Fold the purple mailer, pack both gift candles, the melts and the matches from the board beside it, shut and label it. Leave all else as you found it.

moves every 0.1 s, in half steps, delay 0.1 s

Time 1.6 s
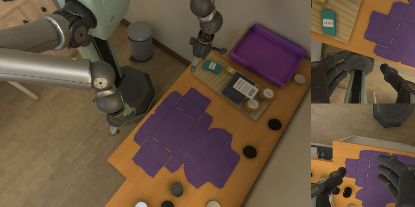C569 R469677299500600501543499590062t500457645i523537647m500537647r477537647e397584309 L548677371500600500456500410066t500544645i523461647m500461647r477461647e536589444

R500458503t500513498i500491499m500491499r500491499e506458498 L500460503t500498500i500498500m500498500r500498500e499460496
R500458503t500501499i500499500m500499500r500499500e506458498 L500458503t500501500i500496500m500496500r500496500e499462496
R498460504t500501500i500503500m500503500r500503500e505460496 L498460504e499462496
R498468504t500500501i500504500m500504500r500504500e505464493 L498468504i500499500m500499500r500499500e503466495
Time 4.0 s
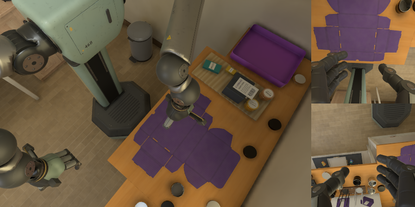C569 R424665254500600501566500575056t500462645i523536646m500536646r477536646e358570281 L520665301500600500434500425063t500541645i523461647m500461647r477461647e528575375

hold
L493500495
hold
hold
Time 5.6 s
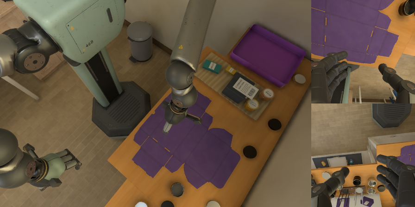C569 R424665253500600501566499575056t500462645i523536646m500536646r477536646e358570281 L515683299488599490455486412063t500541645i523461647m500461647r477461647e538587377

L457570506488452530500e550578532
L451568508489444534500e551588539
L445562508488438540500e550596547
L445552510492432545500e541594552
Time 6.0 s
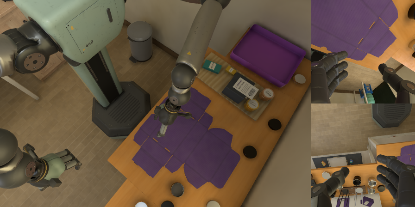C569 R424665253500600501566499575056t500462645i523536646m500536646r477536646e358570281 L504698300472592474496471404063t500541645i523461647m500461647r477461647e549604384

L445542515495428549500e536598558
L449532519496424554500e531602572
L457522523500418558500e523598578
L465516527504414563500e515596584
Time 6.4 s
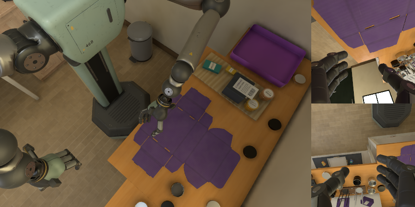C569 R424665253500600501566499575056t500462645i523536646m500536646r477536646e358570281 L493706302461578451557479420063t500541645i523461647m500461647r477461647e557624397

L478508530507414563500e507590586
L490502536509414567500e500580591
L501498540510416568500e494568593
L510496548510416568500e490558594
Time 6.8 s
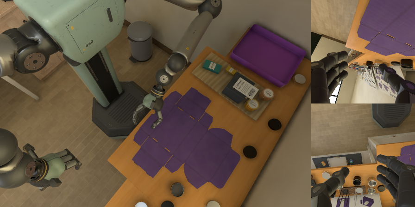C569 R424665253500600501566499575056t500462645i523536646m500536646r477536646e358570281 L489707308465562430594521472063t500541645i523461647m500461647r477461647e559643416

L516496553511420565500e485550591
L522498557512424564500e479544587
L526498559512426561500
L527500560510432555500
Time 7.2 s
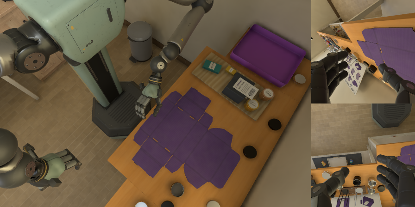C569 R424665253500600501566499575056t500462645i523536646m500536646r477536646e358570281 L494706319482556419571564529063t500541645i523461647m500461647r477461647e555655436

L526502559510438548500
L523502556509444544500
L521502552507450538500
L519502546506458531500
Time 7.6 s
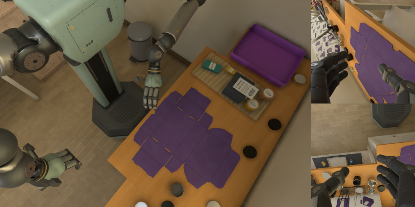C569 R424665253500600501566499575056t500462645i523536646m500536646r477536646e358570281 L500707331499558419524579556063t500541645i523461647m500461647r477461647e551658451

L515500539504468525500
L511500530504476518500
L506500521501484512500
L501500512501492504500
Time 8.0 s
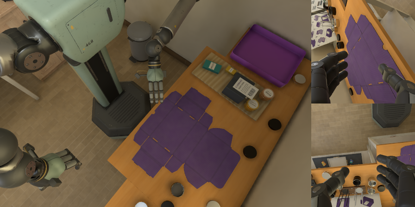C569 R424665253500600501566499575056t500462645i523536646m500536646r477536646e358570281 L503708339506561421497579561063t500541645i523461647m500461647r477461647e549658459

hold
L498500501500500500500
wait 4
L498498504
hold
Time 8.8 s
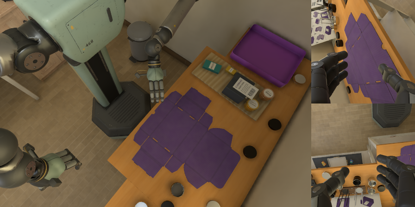C569 R424665253500600501566499575056t500462645i523536646m500536646r477536646e358570281 L503708339507562422494579561063t500541645i523461647m500461647r477461647e548658460

L498498504
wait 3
R498500501
R498502501502502499500
R496504501502506496500
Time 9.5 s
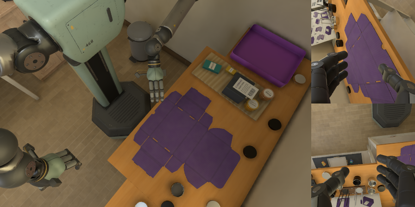C569 R424665253500600501566499575056t500462645i523536646m500536646r477536646e359570281 L503707339507562422494579561063t500541645i523461647m500461647r477461647e548658460

R494506499505508493500
R494512499507510492500
R496516498507512489500
R496520498509514488500
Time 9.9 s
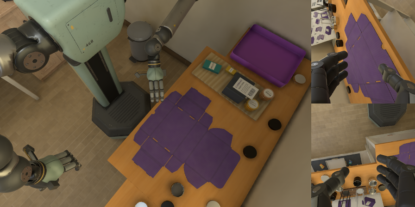C569 R423667253504600505570494571056t500462645i523536646m500536646r477536646e355574280 L503707339507562422494579561063t500541645i523461647m500461647r477461647e548658460

R498526501513516487500
R502532503515518486500
R507536505516518485500e472566487
R513540507518518484500e475574484
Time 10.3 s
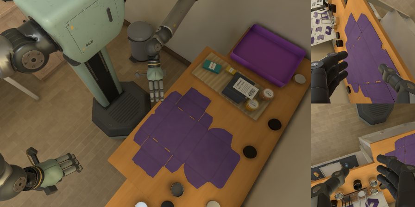C569 R424673253514598513577481561056t500462645i523536646m500536646r477536646e349584278 L503707339507562422494579561063t500541645i523461647m500461647r477461647e548658460

R519546511520518484500e481580482
R527550515522518483500e486584483
R538554519523516484500e494592479
R547554524523514484500e507594479
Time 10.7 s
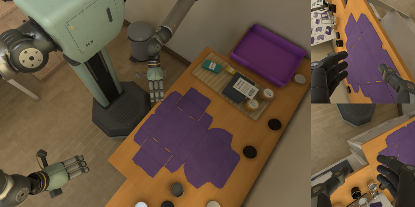C569 R428683255529593525581463546056t500462645i523536646m500536646r477536646e345601275 L503707339507562422494579561063t500541645i523461647m500461647r477461647e548658460

R558556528525512486500e517598476
R570554531523508487500e529596475
R579556540524504489500e545596473
R593550547523502490500e557592473
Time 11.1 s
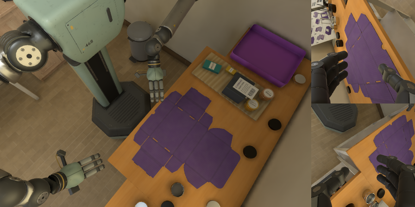C569 R441696261540583538579448531056t500462645i523536646m500536646r477536646e348621270 L503707339507562422494579561063t500541645i523461647m500461647r477461647e548658460

R598546553521498494500e570582473
R602542559518494496500e585568469
R607534561513490500500e599558471
R607528566510488503500e609546473
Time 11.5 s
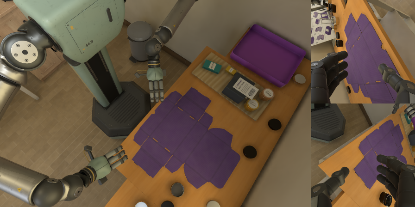C569 R462706272543574552576439523056t500462645i523536646m500536646r477536646e363639264 L503708339507562422494579561063t500541645i523461647m500461647r477461647e548658460

R603522569505484503500e616530476
R597518569501482507500e622516481
R592514565496482508500e626504485
R585510563492480509500e623488492
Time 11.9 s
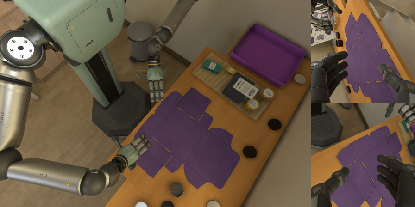C569 R485712287533573560575441529056t500462645i523536646m500536646r477536646e388646259 L503707339507562422494579561063t500541645i523461647m500461647r477461647e548658460

R577506556485480510500e623478498
R567504547480482510500e619466503
R560502537477482510500e614458510
R554500526475482510500e609448516
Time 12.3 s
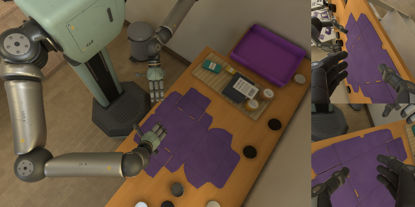C569 R501714299519580556574451546056t500462645i523536646m500536646r477536646e414642258 L503708339507562422494579561063t500541645i523461647m500461647r477461647e548658460

R548498516472484509500e601446522
R543494507471486508500e592444527
R537490499469488506500e576442529
R533488490469490506500e572442533
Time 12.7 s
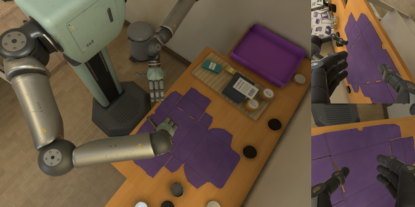C569 R512714302507591540570467563056t500462645i523536646m500536646r477536646e436630263 L503707340507562422494579561063t500541645i523461647m500461647r477461647e548658460

R530486484471492505500e563448535
R528484481472494504500e556452532
R522484480474494503500e546456533
R520480480476496501500e537462527
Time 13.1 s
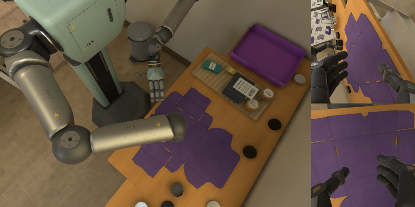C569 R520712298501598520566485573056t500462645i523536646m500536646r477536646e449619270 L503707340507562422494579561063t500541645i523461647m500461647r477461647e548658460

R517482479478496502500e530466525
R512484483483498501500e527476525
R509488488487498500500e520484520
R505490491492498499500e511488511
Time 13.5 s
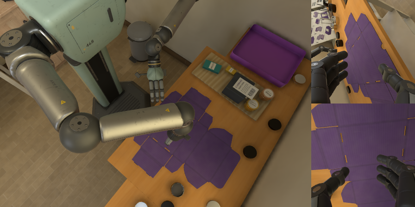C569 R524709294500600504564497577056t500462645i523536646m500536646r477536646e455611275 L503708340507562422494579561063t500541645i523461647m500461647r477461647e548658460

R501494494e510494510
hold
hold
hold
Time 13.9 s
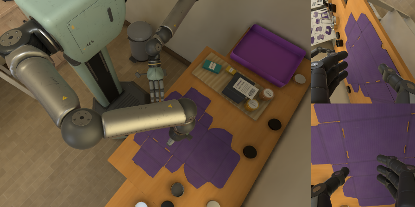C569 R525707292500600500563500577056t500462645i523536646m500536646r477536646e457609277 L503707340507562422494579561063t500541645i523461647m500461647r477461647e548658460

hold
hold
R493498501
hold
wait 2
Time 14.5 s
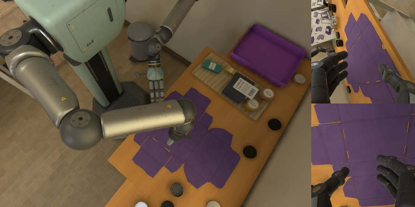C569 R524707292500600500564500577056t500462645i523536646m500536646r477536646e456609276 L503707340507562421494579561063t500541645i523461647m500461647r477461647e548658460

R498526501 L498508497500486500500
R498556501 L499518496499472498500
R498568501 L499524496499468498500e429608484
R498564501 L503526498499468498500e406618480
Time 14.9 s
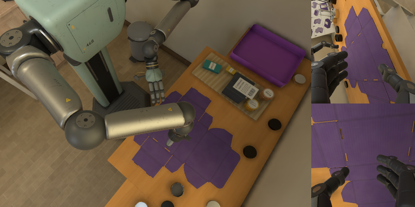C569 R525715292500600500563500577056t500462645i523536646m500536646r477536646e457613277 L504710339517561423486579560063t500541645i523461647m500461647r477461647e544665458

R498564501 L504526499502466499500e393616464
R497564502 L503526500502466499500e382610453
R498554501 L503530500500464497500e371596456
R500540500 L504532499500464497500e372576463
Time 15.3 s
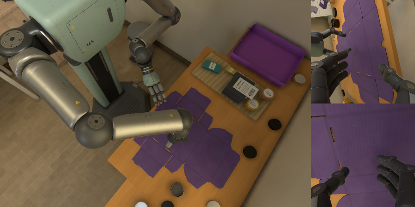C569 R525729293500600500563500577056t500462645i523536646m500536646r477536646e459622279 L505715338534561429472579555063t500541645i523461647m500461647r477461647e523689452

R498528501 L503536500502468499500e389554475
R496522501 L504538499502476499500e415534488
R498520501 L503534498502486499500e445516505
R498528501500500500500 L503530498e468506515
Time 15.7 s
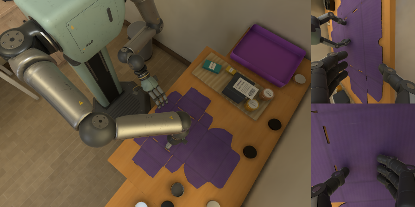C569 R525734293500600500563500577056t500462644i523536646m500535646r477536646e461626280 L507723338548562438462579549063t500541645i523461647m500461647r477461647e500701447

Rt500500501 L503522498500498500500e487502513
R497528500t500501501i500501501m500501501r500501501 Le497502505
Lt500501500
Ri500502501m500502501r500502501 Lt500502500
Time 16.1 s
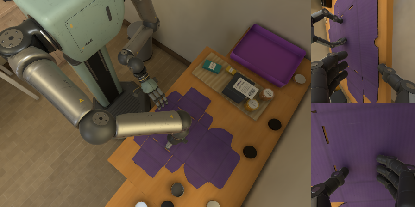C569 R525734293500600500564500577056t500461644i523535646m500535646r477535646e461626281 L507727338549562438462579548061t500539645i523461647m500461647r477461647e496701450

Lt500503500
R497530500t500502502i500503502 L505500493
R496530501500498500500m500503502 L510500490e494502502
R496532501500496500500r500503502 L513502487t500504501e488502504
R494534502 L513502487e490502503
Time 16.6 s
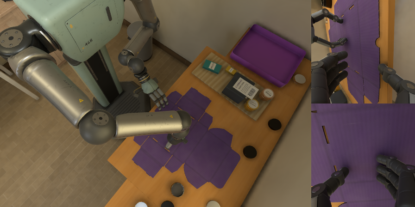C569 R525734293500600499563500577056t500462645i523535646m500535646r477535646e461626281 L508727337549562438462579548062t500540644i523461647m500461647r477461647e496702449

R494536502503494500500m500503501r500503501 L513502487e499502498
R492538503 L514504489
R494538505501494502500i500503501m500503501r500503500 L516500488
R492538506501492502500 L516494488t500503501
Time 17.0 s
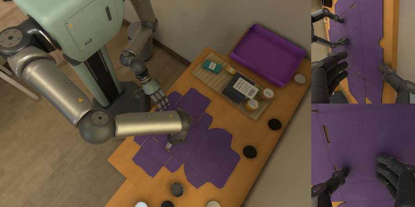C569 R525734293500600500562500578056t500462645i523536647m500536647r477535647e461626281 L509726336548563439461578549063t500541645i523461647m500461647r477461647e494702449

Rr500503500 L514492489
R491538505501494502500r500503500 L513490490t500499500
R491538505500494500500 L511488491t500496500
R491538505500494500500 L512488493t500493500e490502503
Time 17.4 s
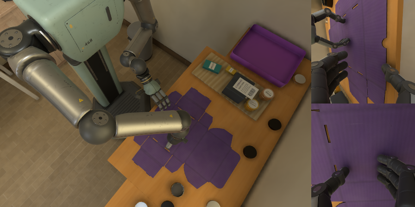C569 R525734293500600499560500580057t500462645i523537647m500537647r477537647e461626281 L510725335548563439460578549070t500548645i523461647m500461647r477461647e494702448

R491538505i500501501r500501500 L511490494t500491500e481502505
Rr500498500 L511490494t500489500e482502504
L509490493t500487500e491502502
L509492493t500485500
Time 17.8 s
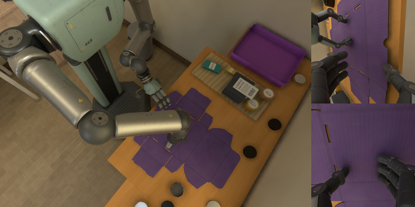C569 R525734293500600499559500581057t500462645i523537646m500537647r477538647e461626281 L510723335548563439460578549071t500550645i523461647m500461647r477461647e490703448

Ri500500502 L509492493t500484500
Rt500502500i500500501 L511492491t500483499
Rm500501500r500498499 L511492491t500482499
Ri500500501r500499500 L513490490t500481499
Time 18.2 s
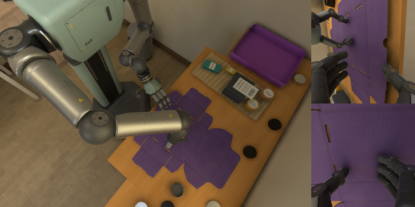C569 R525734293500600499559500581057t500462645i523537647m500536647r477537647e461626281 L511722335548563439460577549070t500548645i523461647m500461647r477461647e489703447

R491538505501496502500 L513488487t500481499
Ri500499502m500501501 L513486487t500480498e492502499
Rt500503501 L515486486496502495500t500480498e487502505
Rr500501500 L510490487t500489499e491502507
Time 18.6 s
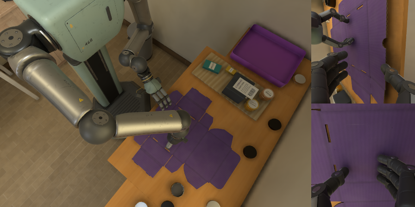C569 R525734293500600500559500581058t500462645i523537646m500537646r477535646e461626281 L511720335548563439460577549063t500541645i523461647m500461647r477461647e487704446

L505490493498504497500t500506501e501500507
Rm500500501 L505486493499506498500t500511501
L510484490500510500500t500510501
Rt500504501 L513482487498514501500
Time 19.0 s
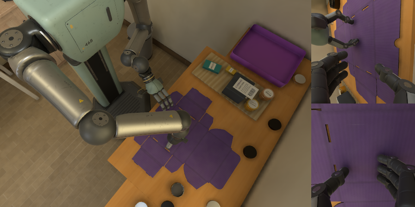C569 R525734293500600500559500581058t500462645i523537647m500537647r477536646e461626281 L513718333547562437463579549057t500535645i523461647m500461647r477461647e487704447

R490538503500498500500i500499501 L516480482498518501500
R491538502500500500500i500498501 L520478480500522500500t500502500
L521478476498522501500
L518488478498520501500e553472532
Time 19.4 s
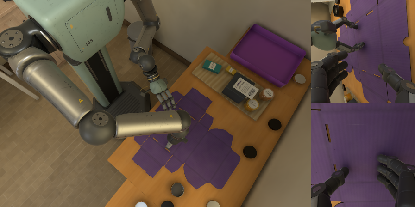C569 R525734293500600500559500581058t500462645i523537647m500537647r477536646e461626281 L516713329539561431470579553062t500540645i523461647m500461647r477461647e499700451

R491538502500502500500 L517494479500518500500e543478519
L518496481500518500500e532486505
Rt500505500 L523504477501522502500e538488493
L529512472501528502500e544486478
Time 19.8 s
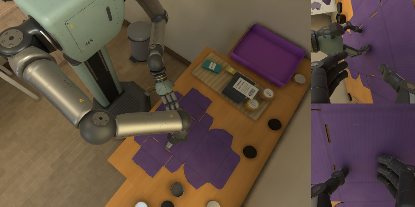C569 R525734293500600500559500581058t500461645i523537647m500536647r477536646e461626281 L521711325530561427478579557063t500541645i523461647m500461647r477461647e508696455

Rm500499500 L536520474501532502500
L539528488500534503500
Ri500497501 L538534500500528503500
Rt500505501m500499501 L537536502501516502500
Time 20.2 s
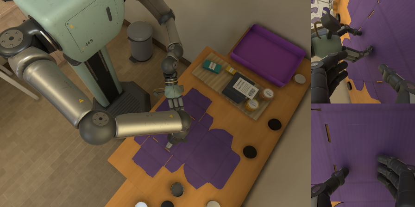C569 R525734293500600500559500581058t500462645i523537646m500537646r477536646e461626281 L528715321513561422491579560063t500541645i523461647m500461647r477461647e518692452

Rt500506501 L529530495
R493538501500504500500m500499501 L515520493
R494538499 L501506502500502500500
R494536499500506500500 L487490523500510500500
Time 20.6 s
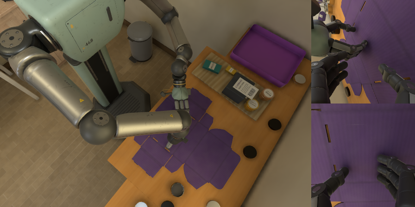C569 R525734293500600500559500581058t500461645i523536646m500536646r477536646e461626281 L534721321507561421494579561063t500541645i523461647m500461647r477461647e521690453

R496532498500508500500 L479480542500516500500
R496532498502508499500 L476476547500518500500
R496530498t500507500r500500501 L479482552501520502500
L485504562501528502500
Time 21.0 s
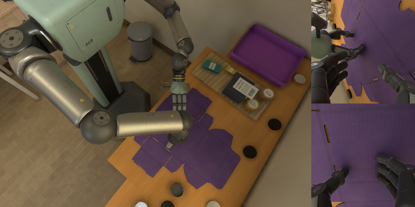C569 R525734293499600500562500579057t500462645i523535647m500536647r477536646e462626281 L530717328500561421501579561063t500541645i523461647m500461647r477461647e523686460

L496520566500536500500
R496530498500504500500i500499501 L506530559500538500500
L512528544500536500500
Rr500499500 L512526531501538502500
